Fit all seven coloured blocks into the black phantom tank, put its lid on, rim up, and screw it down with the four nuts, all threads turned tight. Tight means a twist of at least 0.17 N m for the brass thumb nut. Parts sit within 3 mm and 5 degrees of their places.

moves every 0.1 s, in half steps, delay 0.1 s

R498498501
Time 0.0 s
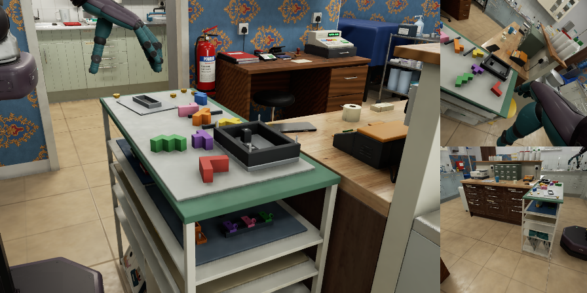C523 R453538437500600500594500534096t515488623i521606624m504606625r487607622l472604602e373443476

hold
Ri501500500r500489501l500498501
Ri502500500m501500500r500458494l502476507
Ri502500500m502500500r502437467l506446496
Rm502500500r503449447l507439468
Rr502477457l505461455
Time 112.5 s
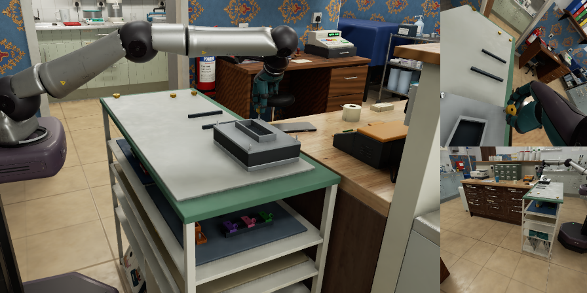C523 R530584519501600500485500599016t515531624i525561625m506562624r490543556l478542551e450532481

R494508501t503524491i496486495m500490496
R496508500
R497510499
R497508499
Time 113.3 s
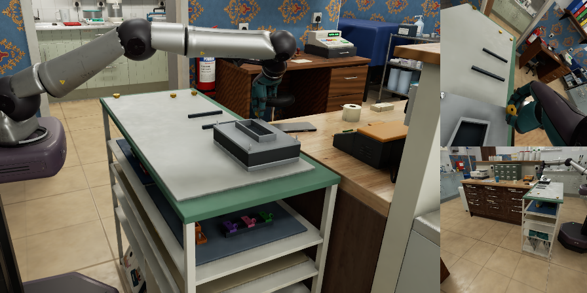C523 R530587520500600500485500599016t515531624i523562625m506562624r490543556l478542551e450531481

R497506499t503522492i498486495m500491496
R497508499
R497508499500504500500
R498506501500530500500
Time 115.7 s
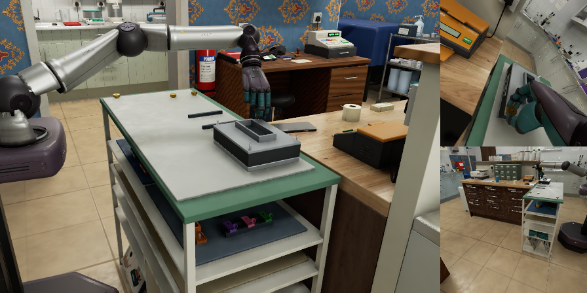C523 R530588520501600500512500401016t513531624i524561625m505562624r490543556l478542551e436541531

R497498499499450503500t500499500i500501500m500501500
R496496500501414502500t500498500i500502500m500502500
R496496500500392500500t500497500i500504500m500505500e407412538
R495498498499380498500t500494500i500508500m500507500r500498502l500499502
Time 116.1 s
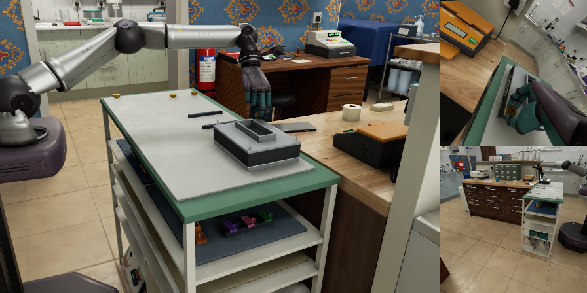C523 R530588520500600501541501409020t514528624i524563625m505564625r490543556l478542551e425530537

R495498498497376499500t501494500m501507501r500499504l500499503
R495500498497376499500t501497500m501503501r501497505l501498506
R497500499499376498500i500501500r500499506l501499503
R497500499501376497500r500500504
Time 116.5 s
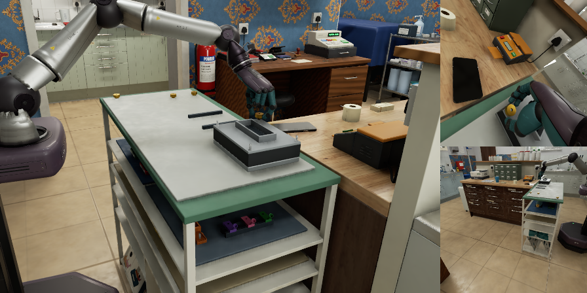C523 R529589520498600500595502469032t514523624i524570625m506570625r490540561l478540556e418511527

R497496499501378497500r500501503l500500502
R498492501501378497500r500500502
R501490502501376497500r500500502
R502490499503374496500r500500502l500500502e566524359
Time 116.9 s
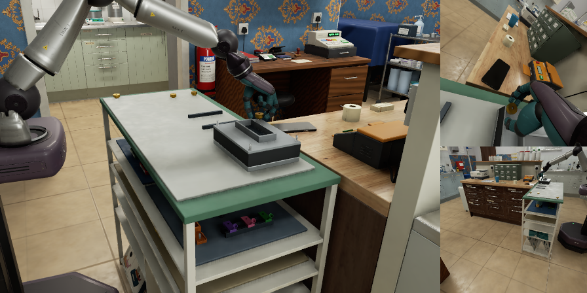C523 R529589520498600499595502532032t514523624i524570625m506570625r490541564l478540557e425502497

R504490498504374498500e575552388
R504492498506374499500e582576416
R503496496504374500500l501499501
R502498495504380500500
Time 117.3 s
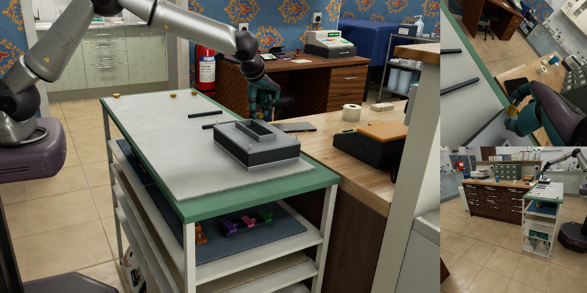C523 R530588520500600498547501588032t514523624i524570625m506570625r490541566l478540559e438512482

R500500496503390501500
R499500494503416501500
R495500496501452502500
R495498496501480502500
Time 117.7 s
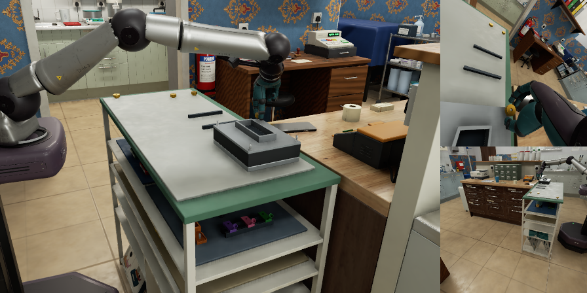C523 R530589520501600500489500599032t514523624i524570625m506570625r490541566l479539560e450531481

hold
hold
hold
Rt501504501i500495500m500495500
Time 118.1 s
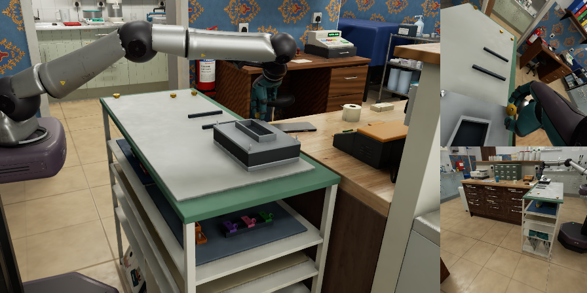C523 R530588519500600500484500599032t514523624i524570625m506570625r490541566l479539560e451532481

R497500499500502500500
R497500499500504500500t500504500i500495500m500495500
R497498499500506500500t500506500i500496500m500496500
R497498499500514500500t501512497i499494499m500495498r500500499l500500499
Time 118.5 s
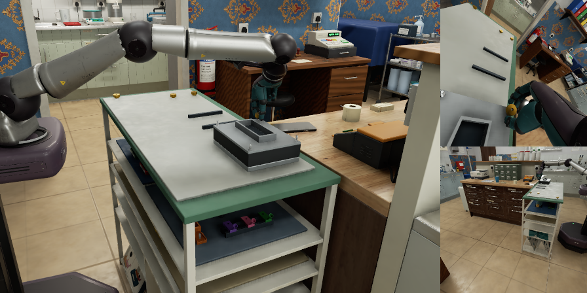C523 R530589520500600500485500599023t515527625i524565626m506565626r490541566l479539560e450532481

R496498497500526500500t503526491i498488496m500488495r500500497l500500497
R497498499500550500500t503527489i498487495m499487494l501500497
R497498499500572500500t503524491i498486496m499487495r500500497
R496496500499594498500t502522492i498487496r500500497l501501498
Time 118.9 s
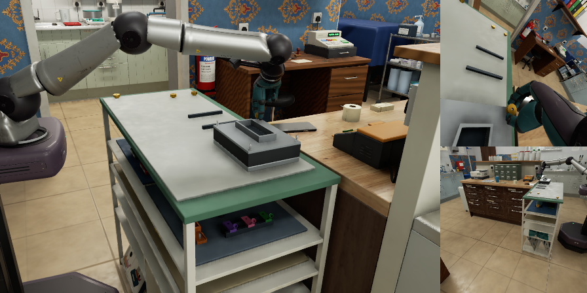C523 R530589519499600500506500600016t515532624i524563625m506563625r490540563l479539557e445521479

R496496500499608498500t502521493i498488497m500489496l500500498
R496498500499618498500t502517494i498491497m500492497r500500497l500500498
R496498500499620498500t502513496i498494498m500494498r500500497l500500498e421428580
R496498500499618498500t502509497i498496498m500496498l500501498
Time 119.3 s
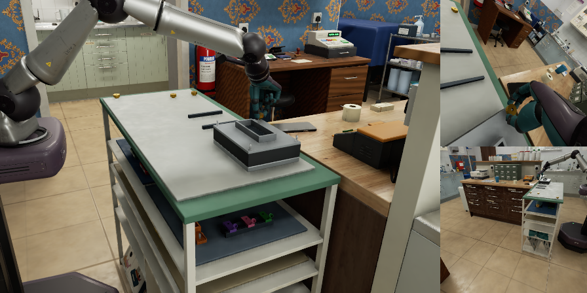C523 R530589520499600500565501576017t514531624i525562625m506563625r490540560l479539555e431505486

R497500499499616498500t502505499i499497499m501497499r500501497l500501498
R497500499499616498500
R497500499499614498500t502510498i499493499m500494498r499501499l500501499
R498498501499616498500t502517495i498490497m499490496r499501500e458564681
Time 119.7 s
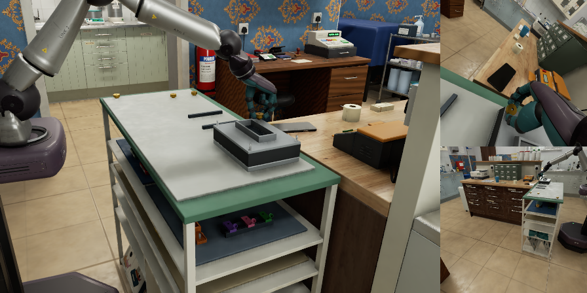C523 R529589520499600501599501515018t515530624i524564626m507564625r490541557l479540552e421503510

R498496501497618499500r499502499
R499496503497620499500t500513496i498492497m500493497l500501499
R499496503496622500500t500512496i499493498m500495498r500501499
R499496503496620500500t500511497
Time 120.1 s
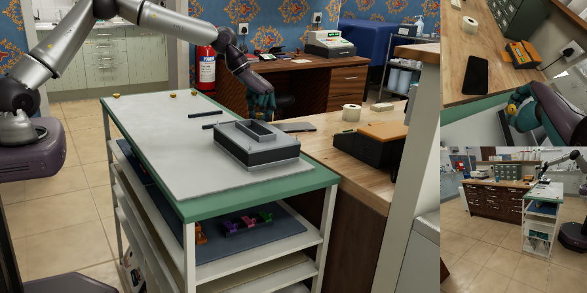C523 R530589520500600502584501447017t515531624i524563625m506562625r489543557l478542551e419520535

R499496503496620500500
R498498501497612499500t502513496
R498498501498598501500t503512497i498495498
R497498499499566503500
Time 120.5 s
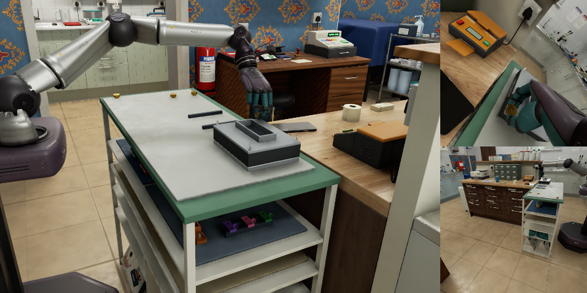C523 R530589520501600501530500404017t513530624i524562625m506563625r490543556l478542551e432537535

R497498499499530503500t503509498i499496499m500495499
R497496499501484502500t501504499i500498499m500498499
R496496500501442502500t500499500i501500500m500501500
R496494500500408500500t499497500i500502500m500503500
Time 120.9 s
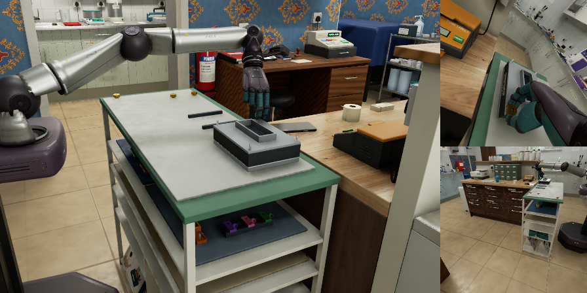C523 R530589520500600501517500401018t514530624i524563625m506563625r490543556l478542551e433537534

R496496500500390500500t499495500i500504500m500505500e409410529
R495498498499380498500t500494500i500507500m500506500r500499502l501498502
R495498496499376498500t501496500i500506500r500497504l500499503
R495500496499374498500i500503500m501502500r500498506l501498506
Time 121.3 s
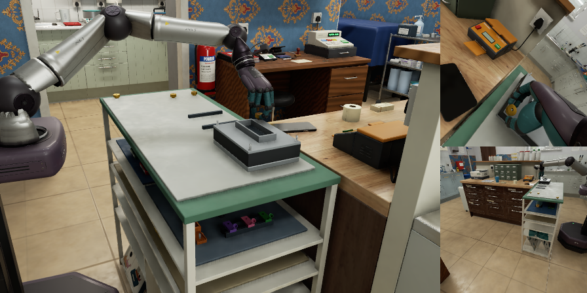C523 R530588520499600501573501432030t514524624i524569625m506569626r490542557l478541552e419520535

R497500495499374498500t501500500r500499503l500500504
R499500498499376498500r500500502l500500502
R499496498501378497500m500499500r500500502l500500502
R500492500501378497500
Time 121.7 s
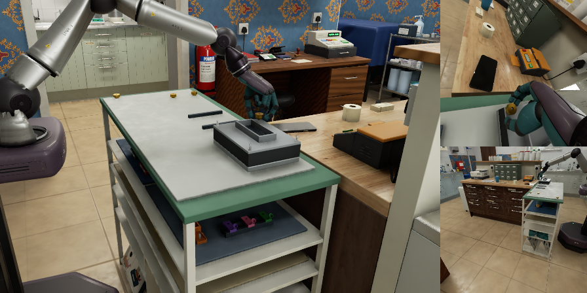C523 R529590520498600500600502500032t515524624i524570625m507570626r490540562l478540556e421503510

R500488500503376496500r500500502e557498341
R502488499504376495500r500500502l500500501e566528366
R501492497505374497500r500500502e576554392
R503494496504374498500
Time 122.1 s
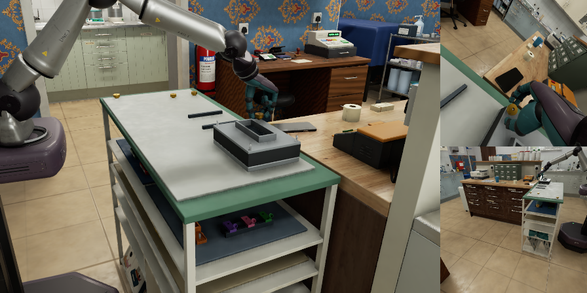C523 R529589520499600498567502574031t515524624i524570625m506570625r490540565l478540559e432506486

R503496496504374500500r500500501l501499501
R503498496504382500500
R502500495503394501500
R498500492503424501500
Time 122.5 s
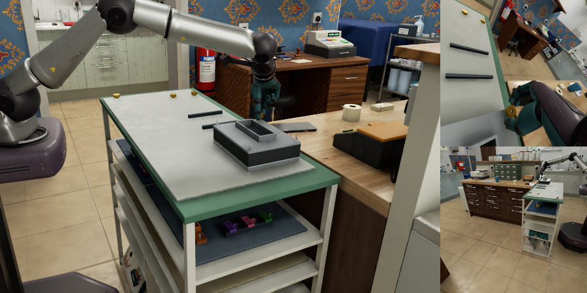C523 R530588520501600499510500600031t515524624i524570625m506570626r490540566l479539560e446524480

R494500494501458502500
hold
R496498497
hold
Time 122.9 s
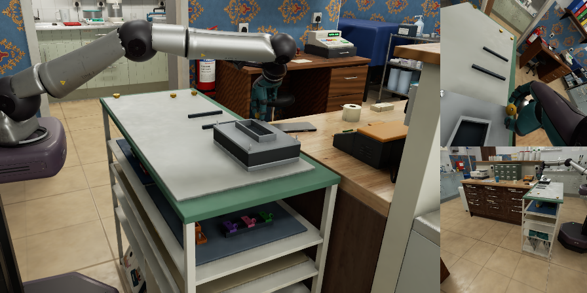C523 R530588519500600500484500599031t515524624i524570625m506570626r490540566l479539560e451532481

hold
Rt500502500i500498500m500497500
R497498499500502500500t500505500i500495500m500495500
R497498499500504500500m500494500
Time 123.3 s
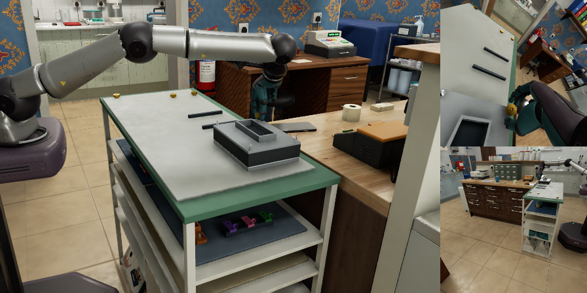C523 R530589519500600500484500599029t515525624i524569625m506568626r490540566l479539560e451533481

R497498499500508500500t500505500i500495500m500495500
R497498499500514500500t500501500i499500500m500499500
R497498499500526500500t501511497i499495499m500494497r500500499l500500499
R497498499500548500500t503523492i498490497m499489495r500500497l500500497
